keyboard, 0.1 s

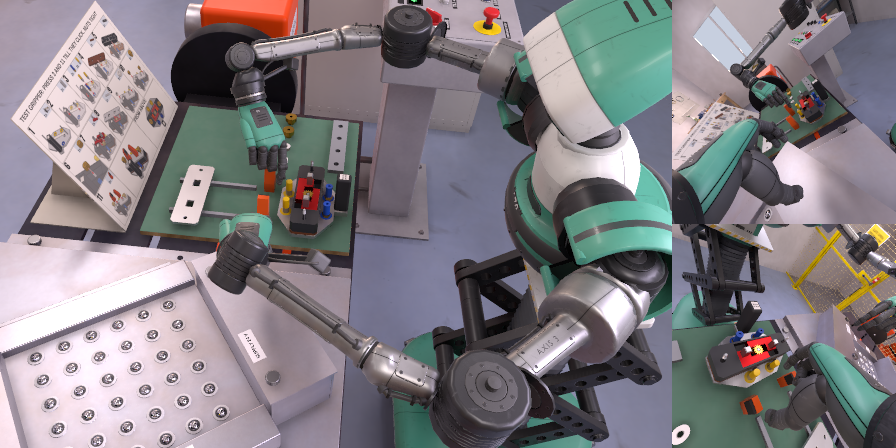R -71 848 947, -1 100 0, 50 0 -87, 45, tips 15 6 124, 15 87 125, 7 44 74, -10 41 65, -22 40 58. L -67 772 637, -1 98 21, 2 21 -98, 67, tips 15 -6 125, 24 -88 126, 6 -88 125, -10 -40 66, -21 -39 59. Base. Camera 951, 5 73 68, 100 -7 0

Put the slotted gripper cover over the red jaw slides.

R> a8 s1 e6 ring 0 -1 0
